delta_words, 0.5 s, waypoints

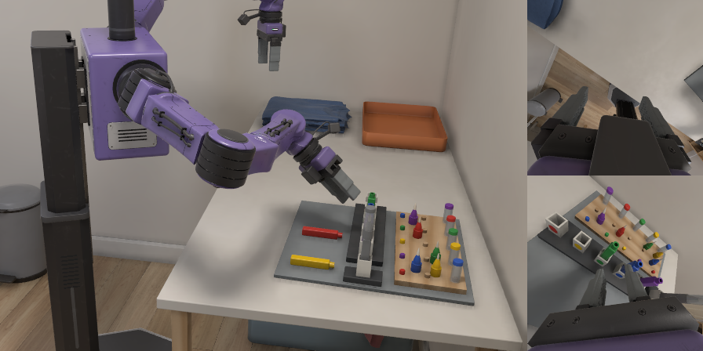R 218 586 1323, 72 69 -13, 38 -54 -75, 35. L 29 404 1866, 0 100 0, 31 0 -95, 94. Base. Camera 1506, 1 38 92, 100 -4 0

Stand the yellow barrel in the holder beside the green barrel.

R left 37 up 5 near 56 tipnear 25 ccw 43 tipleft 27 L right 0 B500500500
